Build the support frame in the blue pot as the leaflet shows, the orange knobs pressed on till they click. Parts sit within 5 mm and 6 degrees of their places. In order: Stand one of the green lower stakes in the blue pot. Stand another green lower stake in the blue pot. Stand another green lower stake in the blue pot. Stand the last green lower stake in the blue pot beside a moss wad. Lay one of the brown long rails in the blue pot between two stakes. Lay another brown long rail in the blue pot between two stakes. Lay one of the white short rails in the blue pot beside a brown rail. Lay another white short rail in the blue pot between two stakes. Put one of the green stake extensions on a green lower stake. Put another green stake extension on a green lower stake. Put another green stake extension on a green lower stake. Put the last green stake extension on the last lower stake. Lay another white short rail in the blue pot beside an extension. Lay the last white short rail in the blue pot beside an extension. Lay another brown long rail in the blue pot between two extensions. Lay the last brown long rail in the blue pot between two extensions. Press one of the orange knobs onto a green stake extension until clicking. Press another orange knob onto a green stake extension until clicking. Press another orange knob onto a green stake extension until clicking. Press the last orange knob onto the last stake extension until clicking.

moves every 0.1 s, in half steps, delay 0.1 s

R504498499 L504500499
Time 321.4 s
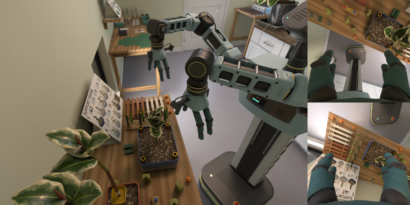C541 R499613438500600500550500413112t519434631i519566631m481566631r481434631e562569482 L527611348500600500450500587112t519566631i519434631m481434631r481566631e599570321

E510501
E535504
E570507
E602511
E622513
E623513
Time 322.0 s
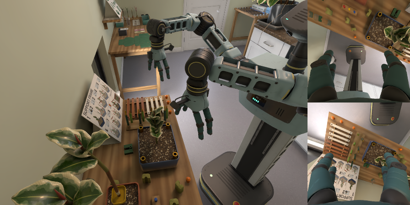C541 R499613438501600500550500413112t519434631i519566631m481566631r481434631e562569482 L527611348500600500450500587112t519566631i519434631m481434631r481566631e598570322

L504498499 E605511
E570507
hold
hold
hold
